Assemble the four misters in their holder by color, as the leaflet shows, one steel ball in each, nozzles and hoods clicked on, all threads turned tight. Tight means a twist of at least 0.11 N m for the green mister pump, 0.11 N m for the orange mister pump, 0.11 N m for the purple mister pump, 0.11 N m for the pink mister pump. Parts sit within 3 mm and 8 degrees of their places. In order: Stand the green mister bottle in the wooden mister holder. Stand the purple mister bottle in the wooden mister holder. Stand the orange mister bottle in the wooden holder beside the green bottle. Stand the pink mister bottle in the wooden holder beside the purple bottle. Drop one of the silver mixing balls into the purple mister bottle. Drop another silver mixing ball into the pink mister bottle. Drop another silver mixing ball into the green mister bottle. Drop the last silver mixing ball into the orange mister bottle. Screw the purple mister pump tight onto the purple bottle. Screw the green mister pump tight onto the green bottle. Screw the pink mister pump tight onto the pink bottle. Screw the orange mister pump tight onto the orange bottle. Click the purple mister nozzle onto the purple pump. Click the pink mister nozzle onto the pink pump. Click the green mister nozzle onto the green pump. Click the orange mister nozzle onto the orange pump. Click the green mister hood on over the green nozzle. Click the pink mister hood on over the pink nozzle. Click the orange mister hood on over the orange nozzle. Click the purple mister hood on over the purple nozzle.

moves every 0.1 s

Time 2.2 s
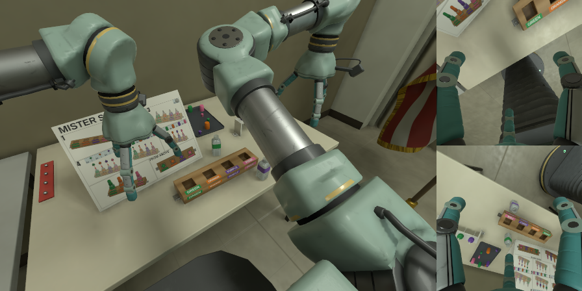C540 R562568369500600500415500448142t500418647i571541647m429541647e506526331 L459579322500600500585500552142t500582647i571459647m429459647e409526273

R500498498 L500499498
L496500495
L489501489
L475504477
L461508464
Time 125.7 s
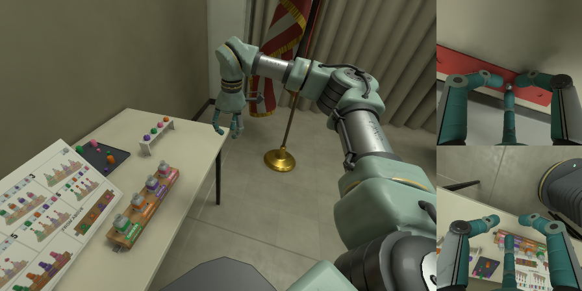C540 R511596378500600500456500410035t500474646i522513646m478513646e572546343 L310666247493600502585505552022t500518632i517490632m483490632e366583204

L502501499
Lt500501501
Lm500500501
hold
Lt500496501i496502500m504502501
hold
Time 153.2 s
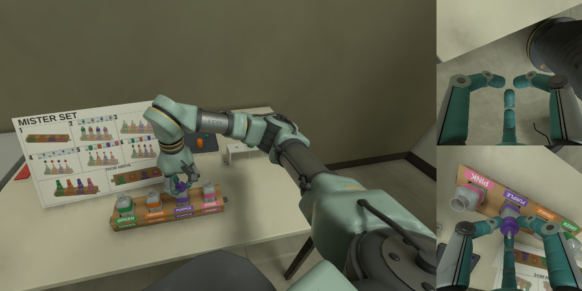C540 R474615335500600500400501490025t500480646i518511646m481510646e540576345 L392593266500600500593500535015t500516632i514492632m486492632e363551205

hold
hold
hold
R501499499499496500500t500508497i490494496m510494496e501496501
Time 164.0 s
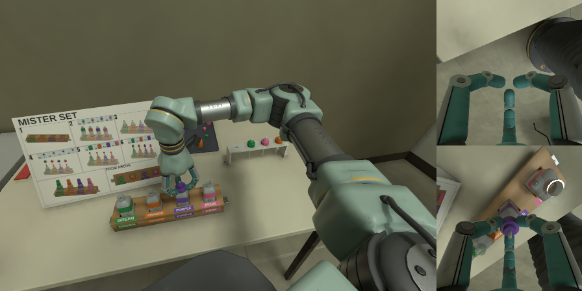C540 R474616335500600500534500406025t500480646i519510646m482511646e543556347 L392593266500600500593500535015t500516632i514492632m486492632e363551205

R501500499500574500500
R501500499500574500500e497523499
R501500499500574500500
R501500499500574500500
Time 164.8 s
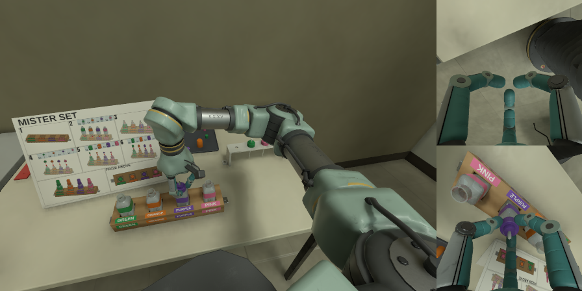C540 R474616335500600500404500474025t500480646i519506646m484514646e542569346 L392593266500600500593500535015t500516632i514492632m486492632e363551205

R501499499500551500500i485501495m507489495
R501499499500529500500i485503495m506486495
hold
Ri485505496m505483495
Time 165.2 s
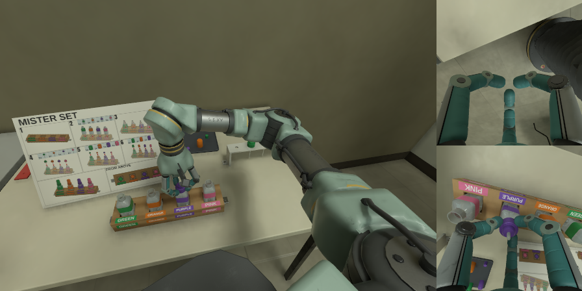C540 R474616335500600500400500508025t500480646i517508645m485516646e541573346 L392593266500600500593500535015t500516632i514492632m486492632e363551205

Ri487502496m504482495
hold
Rt500505498i494500498m504494498
Rt500501500i500499500m500501500
Rt500499500i502500500m499501500
Rt500497500i502501500m497501500
Rt500496500i503502500m496501500
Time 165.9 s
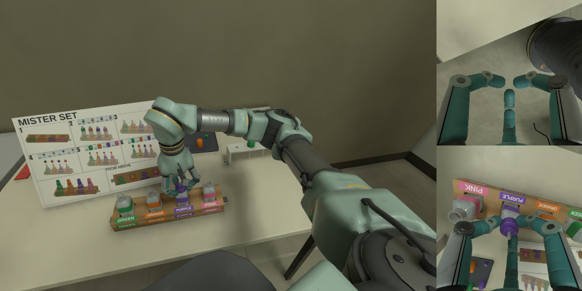C540 R474616335500600500400500508030t500477647i519510646m483518646e541573346 L392593266500600500593500535015t500516632i514492632m486492632e363551205

Rt500492500i507505500m491502500
Rt500489500i510507500m489501501
Rm491500501
Rm494499501
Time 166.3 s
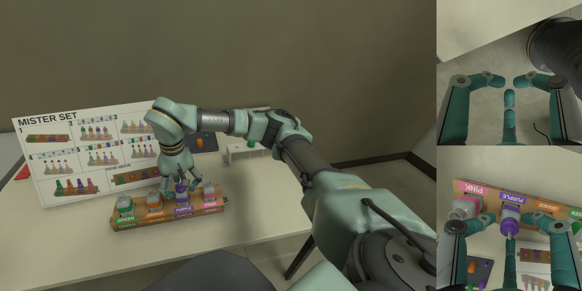C540 R474616335500600500400500508050t500466647i529516646m472518647e541573345 L392593266500600500594500535015t500516632i514492632m486492632e363551205

hold
R501494500500496500500
R502486501500488500500m499500500
R508474506500473500500
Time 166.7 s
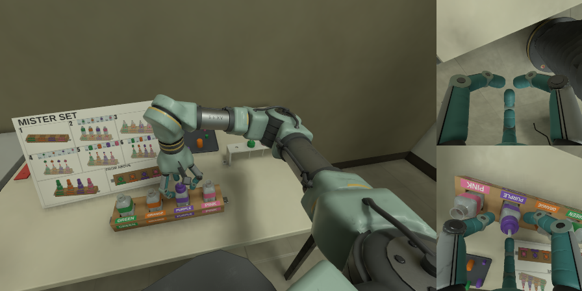C540 R474614335500600500400500502053t500465647i530517646m470518647e541571346 L392593266500600500594500535015t500516632i514492632m486492632e363551205

R518464515500454500500
R529463526500440500500
R539471535500432500500
R545484540500430500500
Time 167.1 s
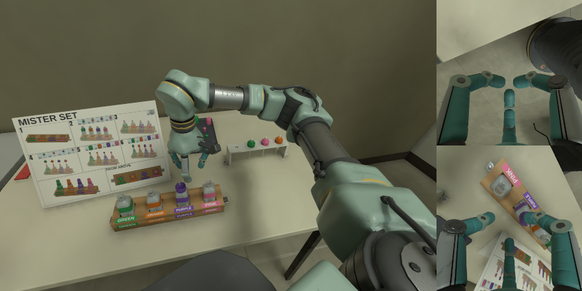C540 R483604344500600500419501441053t500465647i530517646m470518647e550559347 L392593266500600500593500535015t500516632i514492632m486492632e363551205

R548494543500429500500
R548499544500429500500
R548501543500430500500
R547502542500432500500
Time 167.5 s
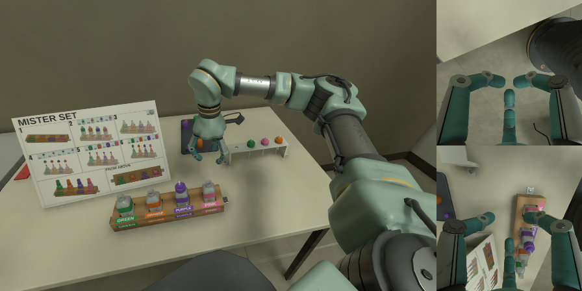C540 R498603358500600500484500401053t500465647i530517646m470518647e565551345 L392593266500600500593500535015t500516632i514492632m486492632e362551205

R546502541500433500500
R545502541500434500500
R544502541501435500500
R544502540501435500500
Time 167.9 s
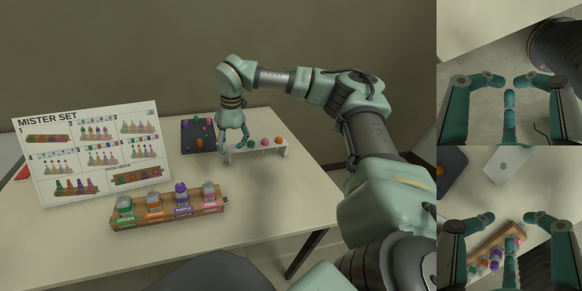C540 R512605372500600500554500416053t500465647i530517646m470518647e575548342 L392593266500600500593500535015t500516632i514492632m486492632e362551205

R543502540501435500500
R544502540501435500500
R543504539500435500500
R543506539501436500500
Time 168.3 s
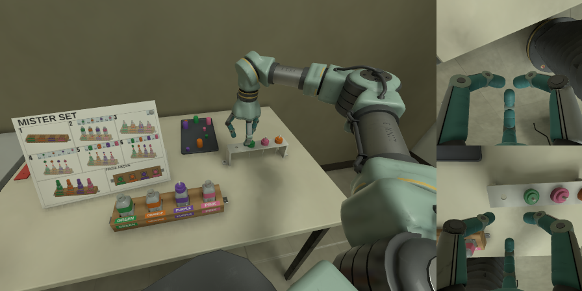C540 R526606385499600500596500473053t500465647i530517646m470518647e580546340 L392593266500600500593500535015t500516632i514492632m486492632e362551205

R538509534500442500500
R530512527501454500500
R519512516501468500500
R510509508
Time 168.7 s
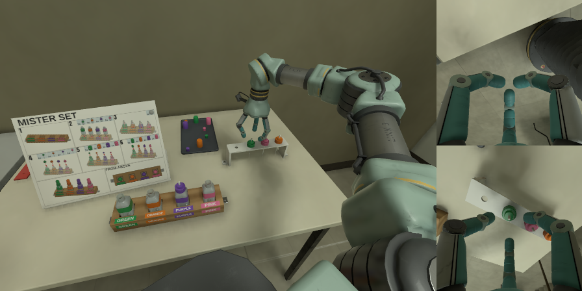C540 R535610394499600500597501522053t500465647i530517646m470518647e581546339 L392593266500600500593500535015t500516632i514492632m486492632e362551205

hold
R501500499500498500500
hold
hold
R497502498t500503500i498499501m503498500
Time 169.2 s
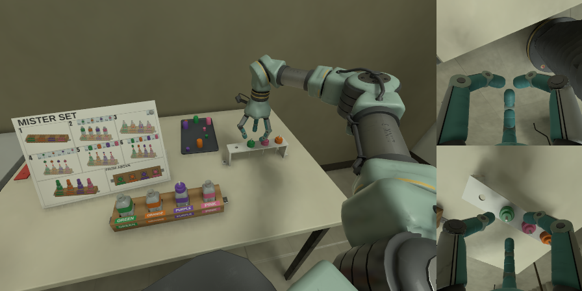C540 R536611394499600500597501526053t500465647i530517646m470518647e581547339 L392593266500600500594500535015t500516632i514492632m486492632e362551205

R495508497t500505500i497498501m505497500
R494517497t500505500i496498500
R496524497t500503499m504498499
R498523498t500506498i492495497m508495497
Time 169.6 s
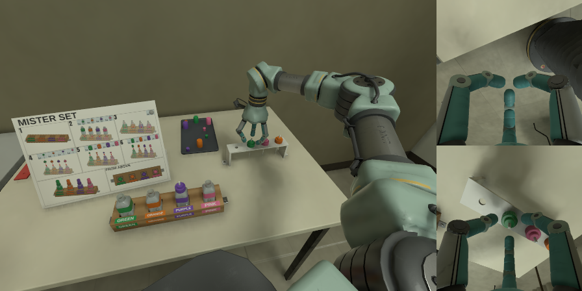C540 R534617394500600500597501526042t500471646i526515646m475515646e580549340 L392593266500600500593500535015t500516632i514492632m486492632e362551205

R499519499t500501500i499499500m500499500
R500510499t500499501m498501501
hold
hold
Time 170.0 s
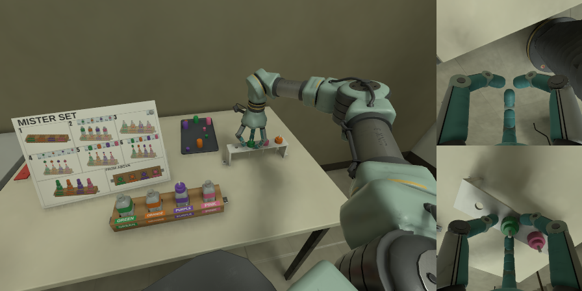C540 R534621394499600500597501526041t500471647i525514646m475514647e580552340 L392593266500600500594500535015t500516632i514492632m486492632e362551205

hold
Rt500504500i497498500m504498500
Rt500505500i496498500m505497500
Rt500505500i496498500
Rt500505500i496498500m505497500
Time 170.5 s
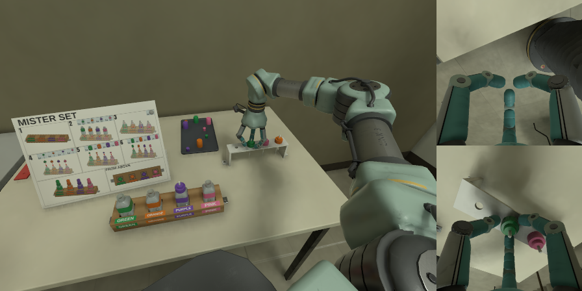C540 R534621394499600500597501526033t500476647i522512647m479512647e580552340 L392593266500600500593500535015t500516632i514492632m486492632e362551205

Rt500505500i496498500m504497500
Ri496498500
Rt500503499i496498498m504498498
Rt500506497i492495496m509495495
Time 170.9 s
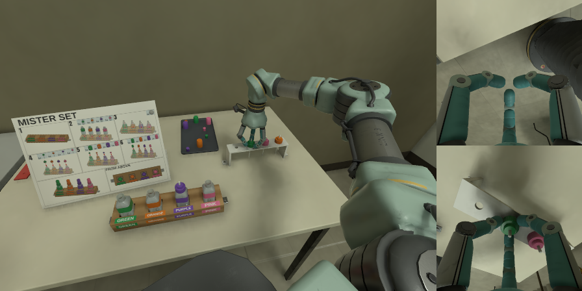C540 R534621394499600500597501526027t500479647i520511647m481511647e580552340 L392593266500600500593500535015t500516632i514492632m486492632e362551205

R500498499t500509495i488493493m513493493
R500492499i488493494
R500483499500498500500m511494495
R500465499500490500500i489494495
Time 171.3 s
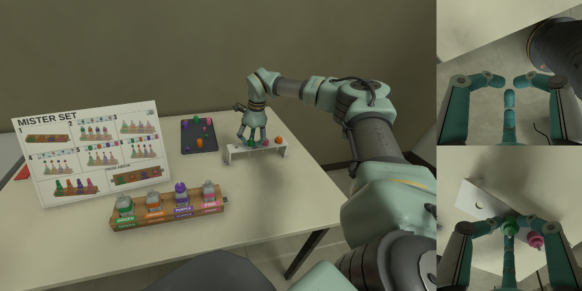C540 R534619394499600500596501526025t500480646i519511646m482510646e580551340 L392593266500600500593500535015t500516632i514492632m486492632e362551205

R500448498500481500500t500508497
R498439497500475500500
R494441494500473500500
R479458485500473500500
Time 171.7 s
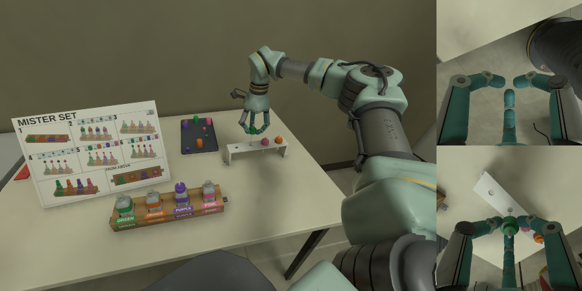C540 R534602393499600500588501548025t500480646i519511646m482510646e580542339 L392593266500600500593500535015t500516632i514492632m486492632e362551205

R463475475500472500500
R446488464500469500500
R435492457500466500500
R429493452500464500500
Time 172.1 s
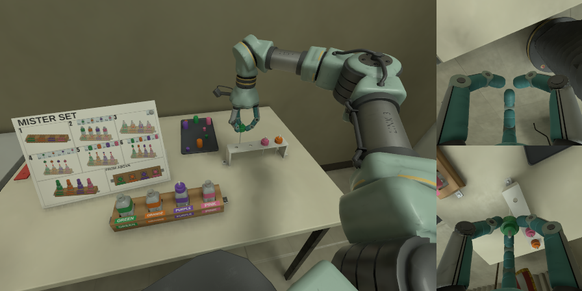C540 R519596384500600500567501574025t500480646i519511646m482510646e575538340 L392593266500600500593500535015t500516632i514492632m486492632e362551205

R427493451500463500500
R428493450500462500500
R428493451500462500500
R428493451500462500500
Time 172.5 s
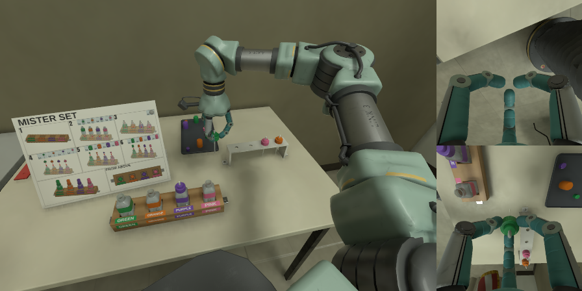C540 R496594368500600500530500595025t500480646i519511646m482510646e562534343 L392593266500600500593500535015t500516632i514492632m486492632e362551205

R428494451500462500500
R428494451499462501500
R428494451499462501500
R429494451499463501500
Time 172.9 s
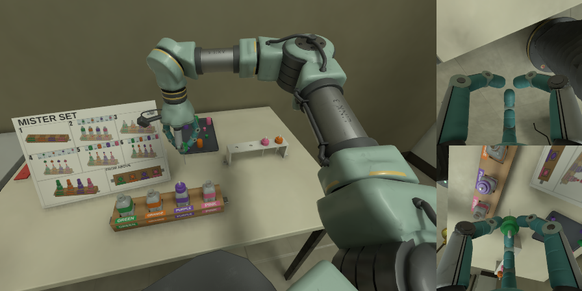C540 R472593353500600500488500599025t500480646i519511646m482510646e542531343 L392593266500600500593500535015t500516632i514492632m486492632e363551205

R429493451500463501500
R429493451500463500500
R429493452500463500500
R434494455500465500500
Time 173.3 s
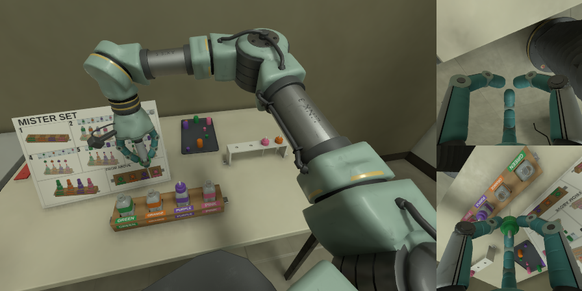C540 R449591337501600500448501586025t500480646i519511646m482510646e519528338 L392593266500600500593500535015t500516632i514492632m486492632e363551205

R442496460500468501500
R460504471500476501500
R477511483500483501500
R492512494
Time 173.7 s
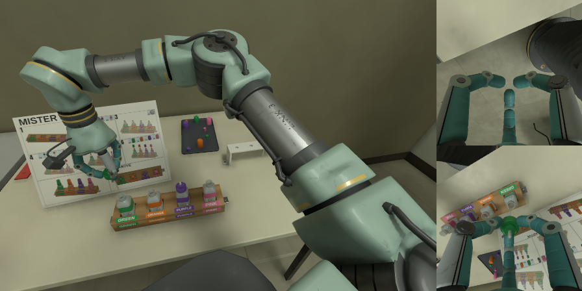C540 R433592327501600500425501566025t500480646i519511646m482510646e503528331 L392593266500600500593500535015t500516632i514492632m486492632e363551205

hold
R501501500500499501500i489493495m511495495
hold
hold
